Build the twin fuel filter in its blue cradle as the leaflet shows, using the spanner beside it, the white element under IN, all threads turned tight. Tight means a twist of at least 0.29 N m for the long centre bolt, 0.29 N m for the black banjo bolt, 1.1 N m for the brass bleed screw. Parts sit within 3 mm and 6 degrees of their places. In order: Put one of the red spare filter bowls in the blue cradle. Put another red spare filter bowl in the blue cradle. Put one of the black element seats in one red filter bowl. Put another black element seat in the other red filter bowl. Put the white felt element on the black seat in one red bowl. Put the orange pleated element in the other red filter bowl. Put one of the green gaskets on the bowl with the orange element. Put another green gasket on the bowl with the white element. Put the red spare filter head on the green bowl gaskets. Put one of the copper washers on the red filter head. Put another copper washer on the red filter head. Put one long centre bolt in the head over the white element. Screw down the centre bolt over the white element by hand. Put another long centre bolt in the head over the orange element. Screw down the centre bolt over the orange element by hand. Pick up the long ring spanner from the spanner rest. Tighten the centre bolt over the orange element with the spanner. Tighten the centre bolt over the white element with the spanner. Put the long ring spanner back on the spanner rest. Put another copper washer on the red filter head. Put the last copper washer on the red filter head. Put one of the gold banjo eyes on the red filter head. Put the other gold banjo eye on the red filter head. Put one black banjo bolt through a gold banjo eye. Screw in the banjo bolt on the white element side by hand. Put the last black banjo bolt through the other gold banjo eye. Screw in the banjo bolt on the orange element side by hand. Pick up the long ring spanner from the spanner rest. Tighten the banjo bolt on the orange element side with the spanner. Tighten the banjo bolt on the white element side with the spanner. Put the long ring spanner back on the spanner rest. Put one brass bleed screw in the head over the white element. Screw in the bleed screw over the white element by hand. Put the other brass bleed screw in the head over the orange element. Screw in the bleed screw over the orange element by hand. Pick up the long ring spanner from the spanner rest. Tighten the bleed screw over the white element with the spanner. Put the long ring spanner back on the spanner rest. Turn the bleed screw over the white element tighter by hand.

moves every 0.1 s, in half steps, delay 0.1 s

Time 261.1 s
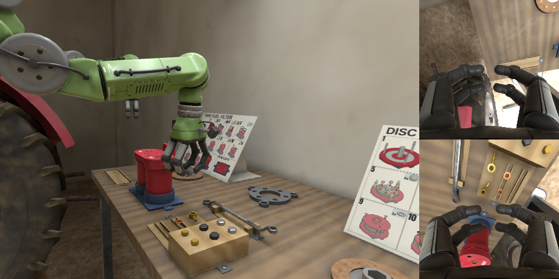C508 R486549399494599508435502424021t518481631i518519631m482518631r482482631e423488356 L406521542500600499533500406015t519515631i518484631m482485631r482516631e371469474

R566548421501536504500
R566548421501534504500
R562544426502532503500
R538528454501520502500
R514510482500508500500
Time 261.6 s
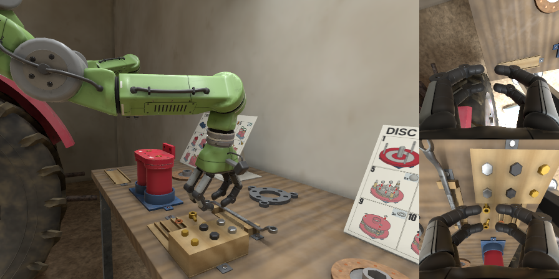C508 R502560382491599512417500445021t518481631i518519631m482518631r482482631e433490353 L406521542500600500533500406015t519515631i518484631m482485631r482516631e371469474

hold
R497496500
hold
hold
hold
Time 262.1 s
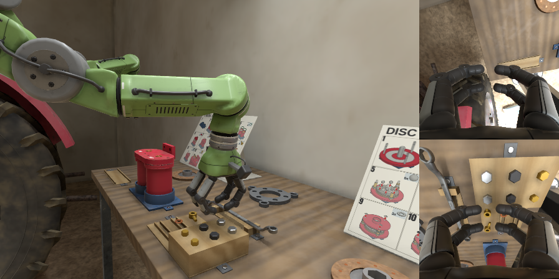C508 R502560381492599512416500445021t518481631i518519631m482518631r482482631e433490353 L405521542500600500533500406015t519515631i518484631m482485631r482516631e371469474

R500500500
hold
hold
hold
R500512497500502500500
R504524495500504500500
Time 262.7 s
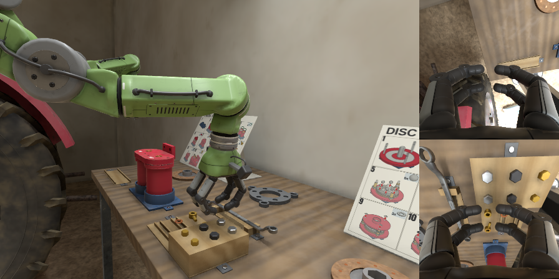C508 R502560382492599512416500445021t518481631i518519631m482518631r482482631e433490353 L406521542500600500533500406015t519515631i518484631m482485631r482516631e371469474

R504526495
R502518496
R498510497
hold
hold
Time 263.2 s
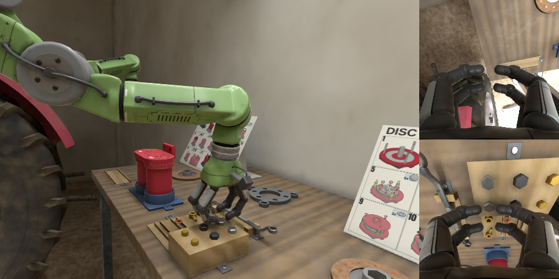C508 R503566381492599512415499447021t518481631i518519631m482518631r482482631e434491353 L406521542500600500533500406015t519515631i518484631m482485631r482516631e371469474

Rt500504500i500497500m500497500r500503500
Rt500506500i500495500m500495500r500505500
Ri500495500
Rt501504500i500495500m500495500r500505500
Rt501498500i500495500m500495500r500505500
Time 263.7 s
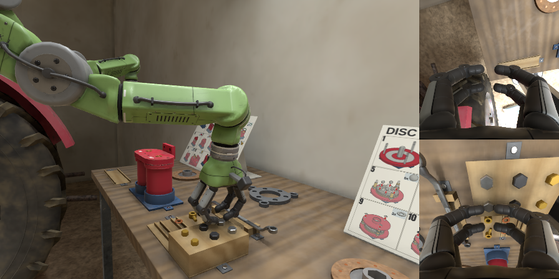C508 R503566381492599512415500447012t518486631i518515631m482513631r482486631e434491353 L406521542500600500533500406015t519515631i518484631m482485631r482516631e371469474

Ri500499500m500495500r500505500
R499500498i500500499m500495500r500505500
Rm500495500r500505500
Rm500495500r500505500
Rt500503499i500497499m500498499r500502499
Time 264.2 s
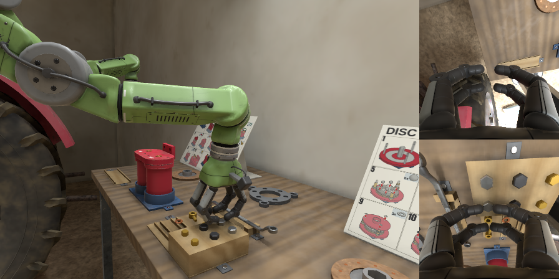C508 R503566381492599512415500447014t519484631i518514631m482507631r482492631e434491353 L406521542500600500533500406015t519515631i518484631m482485631r482516631e371469474

Rt500505498i500493497m500496496r500504496
Rt500507497i500489496m500492495r500508495
Rt500504498i500493497m500495497r500504497
Rt499505498i500492497r500505498
Ri500492496m500495497r500505497
Rt500506497i500491495m500494496r500506496
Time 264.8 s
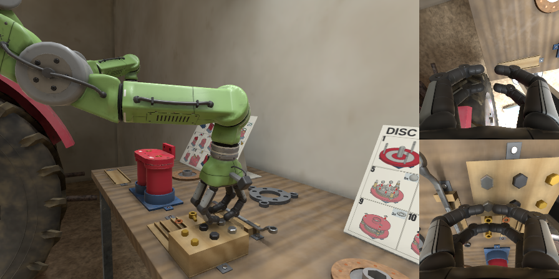C508 R503565381492599512415500447011t518486631i518513631m482506630r482494630e434491353 L406521542500600500533500406015t519515631i518484631m482485631r482516631e371469474

hold
R499500498
R499494498
R499486498
R500472497
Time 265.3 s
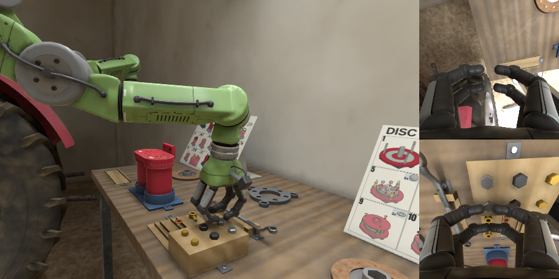C508 R503565381492599512415500447011t519486631i518513631m482506629r482494629e434491353 L406521542500600500533500406015t519515631i518484631m482485631r482516631e371469474

R500460497
R499454498
R496450501500498500500
R486434515499486498500
R474420529499470496500
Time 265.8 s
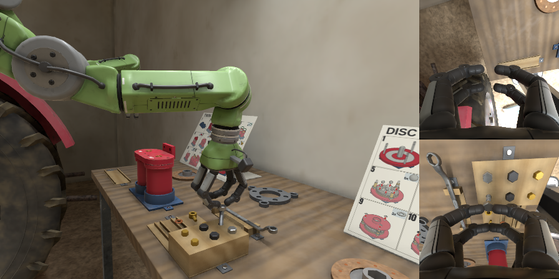C508 R502554381493599512416500445011t519486631i518513631m482506629r482494629e432488353 L406521542500600500533500406015t519515631i518484631m482485631r482516631e371469474

R457424549498450494500
R444438562498436494500
R437454572496426495500
R436464575496424495500
R436468575498422497500
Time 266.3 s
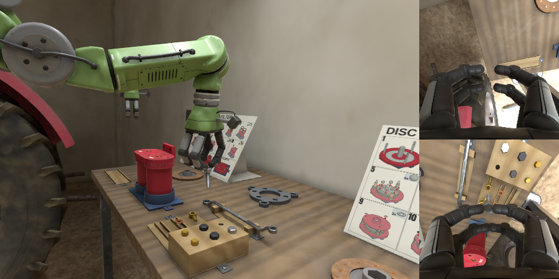C508 R490537396494600506455503411011t519486631i518513631m482506629r482494629e425482357 L406521542500600500533500406015t519515631i518484631m482485631r482516631e371469474

R435470573498424497500
R437470572496424498500
R435470573497424500500
R437468572498424501500
R437470572497424502500
